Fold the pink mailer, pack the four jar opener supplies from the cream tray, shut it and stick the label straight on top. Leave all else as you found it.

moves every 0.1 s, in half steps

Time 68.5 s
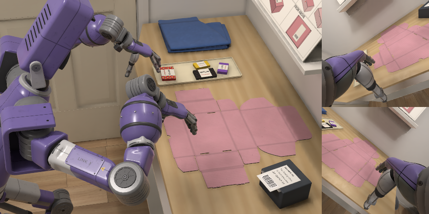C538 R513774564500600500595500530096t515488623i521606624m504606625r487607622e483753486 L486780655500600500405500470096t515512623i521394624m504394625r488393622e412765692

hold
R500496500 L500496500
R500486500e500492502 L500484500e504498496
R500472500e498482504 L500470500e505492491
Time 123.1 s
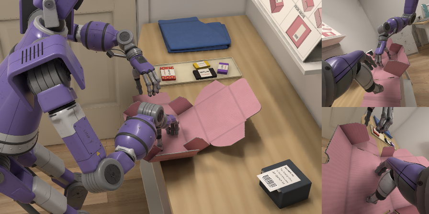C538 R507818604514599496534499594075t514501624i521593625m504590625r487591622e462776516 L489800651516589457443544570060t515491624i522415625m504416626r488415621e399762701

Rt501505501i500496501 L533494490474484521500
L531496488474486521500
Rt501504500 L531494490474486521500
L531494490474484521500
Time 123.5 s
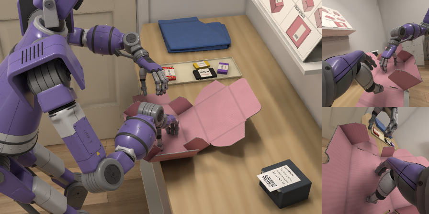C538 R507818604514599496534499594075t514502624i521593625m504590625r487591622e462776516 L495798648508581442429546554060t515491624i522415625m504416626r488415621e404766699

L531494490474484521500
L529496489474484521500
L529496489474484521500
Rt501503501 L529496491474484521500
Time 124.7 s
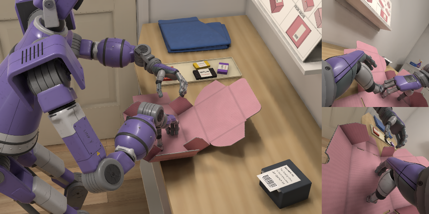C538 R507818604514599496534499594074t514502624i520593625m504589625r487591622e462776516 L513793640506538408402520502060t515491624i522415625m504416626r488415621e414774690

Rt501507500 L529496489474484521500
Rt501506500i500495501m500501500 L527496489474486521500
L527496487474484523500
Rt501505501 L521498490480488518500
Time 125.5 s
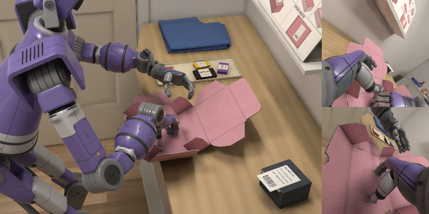C538 R507818604514599496534499594075t514502624i521593625m504590625r487591622e462776516 L520790637514517402401500486060t515491624i522415625m504416626r488415621e417775688

Rt501512500i500492500m500498500 L506512501
L512532503
Rt502509501i500493501 L512542503
Rt502507501i500494501m500501500 L502538500
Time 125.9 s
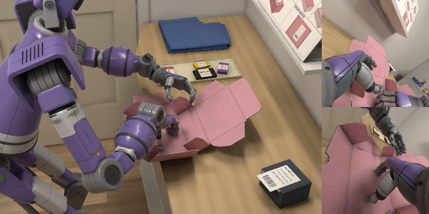C538 R507818604514599496534499594074t514502624i521593625m504588625r487591622e462776516 L522796637514517402401500486060t515491624i522415625m504416626r488415621e418777684

Rt501506501i500495501 L488522497
Rt501505501 L477504497
Rt501504501m500501500 L473492495
Ri500496500 L473490493
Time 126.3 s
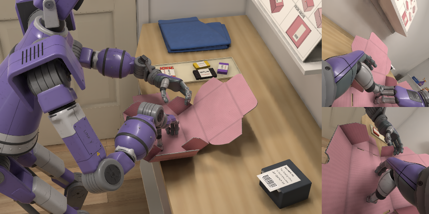C538 R507818604514599496534499594075t514502624i521593625m504589625r487591622e462776516 L517797636514518403401500486060t515491624i522415625m504416626r488415621e414778684

L473492493
Rt502508501i500495501m500499500 L469494493r499501501
Ri500494501 L469498493
L469502493
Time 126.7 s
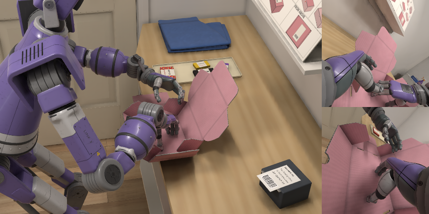C538 R507818604514599496534499594074t514502625i520593625m504589625r487591622e462776516 L510795635514518403401500486060t515491624i522415625m504416626r488414622e408777686

Rt502509500 L469506493r499502500e471492507
Rt502510500i500493501 L469508491
L471510491r498503500
Rt501508501i500494501 L475512489
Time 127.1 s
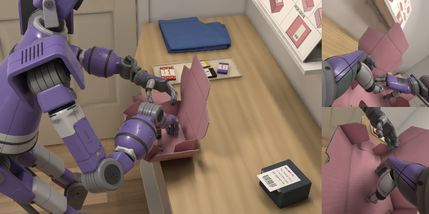C538 R507818604514599496534499594074t514502624i520594625m504589625r487591622e462776516 L503796633514518403401501486060t515491624i522415625m504416626r489415622e402776687

Rt501506501 L483512492
Rt501505501i500495501m500501500 L493510495
Rt502504500 Lr497501500
hold
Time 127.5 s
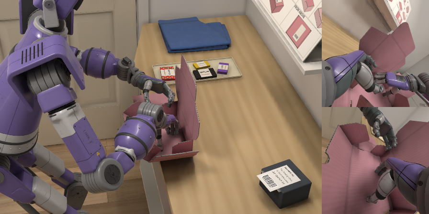C538 R507818604514599496534499594075t514502624i520593625m504589625r487591622e462776516 L502797632514518403401501486060t515491624i522415625m504416626r488417622e399776686

Rt502508500i501494500 Lr497500500
Rt502506501i501495500
R501524494t501505501e475518511 Lr497499500
Rt501504501i500496501e453536528
Re438544539
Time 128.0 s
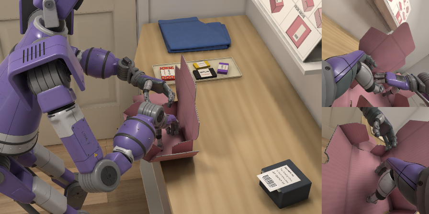C538 R507818604514599496534499594075t514501624i521593625m504590625r487591622e458779519 L502796632514518403401501486060t515491624i522415625m504416626r488417622e399776686

Rt501504501e435544548 Lr498498499
Re434538554
Rt501505500e434534560
Rt501508500i500495500m500499500e437528566 Lr497498500
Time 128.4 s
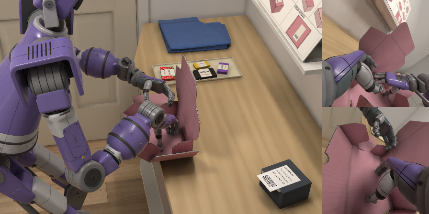C538 R507818604514599496534499594075t514501624i521593625m504590625r487591622e446787530 L502796632514518403401501486060t515491624i522415625m504416626r488416621e399776686

Rt501511501i500493501e439524569
Rt501508501i500494501e454514554 Lr497499501
Rt501507501i500495501
Rt502505500m500501500
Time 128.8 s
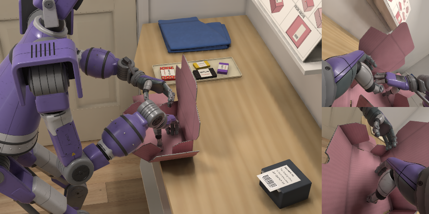C538 R507818604514599496534499594074t514502624i521593625m504589625r487591622e438790541 L502796632514518403401501486060t515491624i522415625m504416626r487415622e399776686

Ri500496500
Rt501504500
R499520494
R499486490503498506500t501503501i500496501e519494470 L506508501
R498444486509498509500e548486442 L508508501
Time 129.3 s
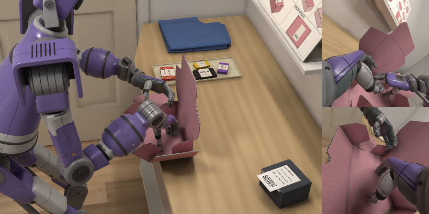C538 R507817603512599496534499594072t514504624i520591625m504590625r487591622e439790539 L502796632514518403401501486060t515491624i522415625m504416626r488415622e399776686

R500410486515496510500t501499500i501499500m500501500e553482450
R494404485515496510500 L502508500r497499500
R483416478517494506500
R473438471516494502500t500503500i500498500m500498500r500499500
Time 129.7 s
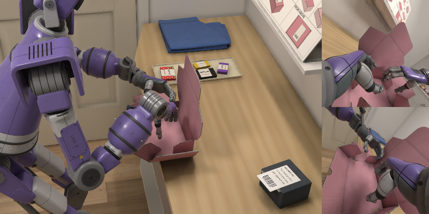C538 R505799600507599508531490595072t515503624i521590625m504590625r487591622e447787531 L503796632514518403401501486060t515491624i522415625m504416626r488416622e400776686

R457466455520492496500t500509500i500492500m500492500r500493500
R441488442521492490500t500513500i500487500m500488500r500489500
R430504437521492486500t500512500i500488500m500488500r500489500e381490429
R426510434522490483500t500502500i500499500m500499500r500493500e363474429
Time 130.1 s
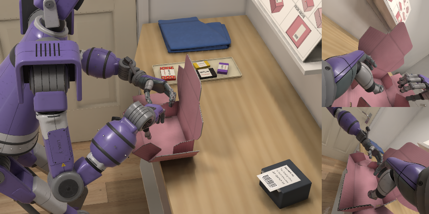C538 R496794591512597521526477594052t515514624i521580625m504581625r487583622e430786518 L503796632514518403401501486060t515491624i522415625m504416626r488415622e400776686

R424516432522490481500t501514498i499493499m500497499r500493500e357456432
R424518432522490481500t500501500i500495500m500495500r500496500e360440439
R428520436520492484500t500502500m500495500r500496499e374434456
R439522444519492486500i500501500m500499500e399438475
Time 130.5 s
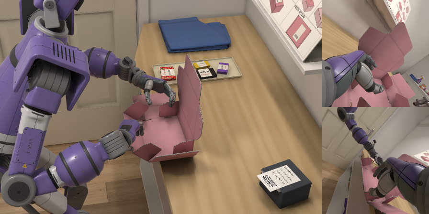C538 R478797576523589540514457589038t515520624i521573625m504574625r487575622e401775505 L503796632514518403401501486060t515491624i522415625m504416626r488415622e400776686

R463532462513496490500t501515497i500493498m500498499
R488542481506498495500t500500501i500499500m500499500
R507544495t500504500i500497500m500498500
R518534502t499493501i500503501
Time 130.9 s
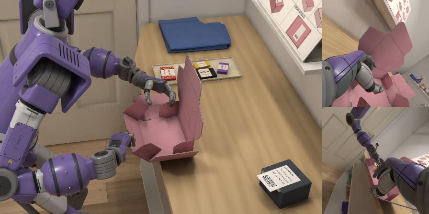C538 R474804571526585546509451587032t515525624i521570625m504573625r487573621e393770505 L503796632514518403401501486060t515491624i522415625m504416626r488415622e400776686

R525516505501500508500t500496500 Lr496499500
R531500507504500516500
R533492508504500522500
R535492508503500524500r500499501
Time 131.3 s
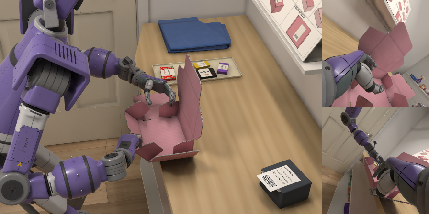C538 R479805572520586548512450585036t515521624i521572625m504572625r488574621e402774505 L503796632514518403401501486060t515491624i522415625m504416626r487415622e400776686

R537494508503500526500
R539498510505500528500 Lr497500500
R539502510505500528500
R537506508503500528500r500496500
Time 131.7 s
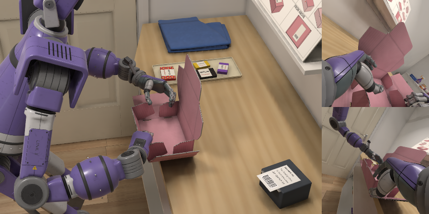C538 R486803574505586551521449584036t515521624i521572625m504572625r488576622e415777504 L503796632514518403401501486060t515491624i522415625m504416626r487415622e400776686

R539510508503502528500
R535512508505502526500r500495500 L500510500
R523512505502500518500r500495500 L498518500499502490500
Rr499495500 L494526501501506476500
